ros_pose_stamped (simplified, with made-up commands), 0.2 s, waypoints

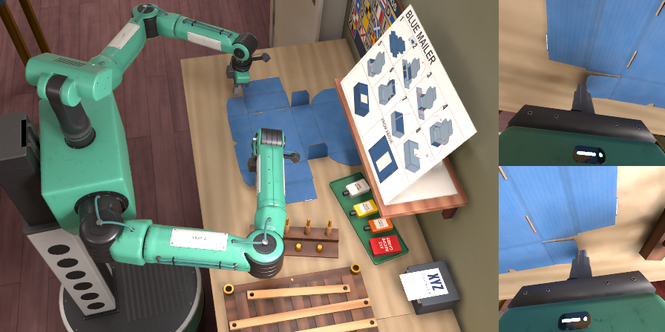R 525 -31 904, -17 0 -99, -5 -100 1, 0. L 544 369 905, -17 1 -98, -3 -100 -1, 0. Base. Camera 291 -955 2373, 12 55 -82, 97 -23 -1
right_pose: {position: {x: 0.5255, y: -0.0312, z: 0.9040}, orientation: {x: 0.996, y: -0.025, z: -0.085, w: 0.001}}
right_gripper: {position: 0.0000}
left_pose: {position: {x: 0.5437, y: 0.3687, z: 0.9046}, orientation: {x: -0.996, y: 0.014, z: 0.087, w: 0.004}}
left_gripper: {position: 0.0000}
base: {forward: 0.0000, left: 0.0000, turn_left: 0.000}

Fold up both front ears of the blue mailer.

right_pose: {position: {x: 0.5249, y: -0.0387, z: 0.8859}, orientation: {x: 0.996, y: -0.026, z: -0.084, w: -0.001}}
left_pose: {position: {x: 0.5432, y: 0.3754, z: 0.8862}, orientation: {x: -0.996, y: 0.014, z: 0.085, w: 0.003}}
base: {forward: 0.0001, left: 0.0000, turn_left: 0.000}
